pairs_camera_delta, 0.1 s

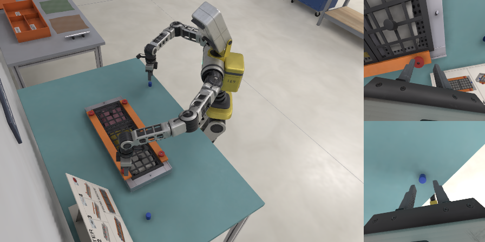R -212 -301 1886, -9 68 73, 11 -72 68, 44. L -267 230 1349, -13 71 70, 12 71 -70, 48. Base. Camera 1267, 9 -68 -73

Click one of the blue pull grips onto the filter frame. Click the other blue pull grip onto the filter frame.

R: position x=+0 y=+0 z=+0 | L: position x=+17 y=+12 z=-12 rotation rx=-1.1 ry=-7.1 rz=-5.1 | base forward=+0 left=+0 turn_left=+0.0
